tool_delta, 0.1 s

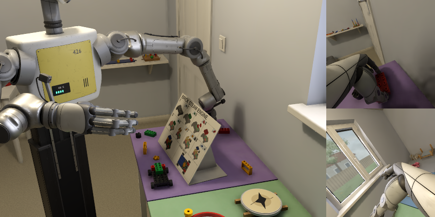R -115 324 721, 85 25 47, 52 -17 -84, 104, tips 9 -10 133, 25 112 135, 7 113 135, -11 113 131. L 273 856 1733, 34 94 5, 18 -1 -98, 37, tips 13 -14 134, 16 -87 135, 7 -47 72, -11 -45 64. Base. Camera 879, -1 40 92, 100 4 0

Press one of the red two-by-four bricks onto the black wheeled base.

R500500500500500500500 L500503481500500500485t504459489i505542487m500500497r500499497 B500500500
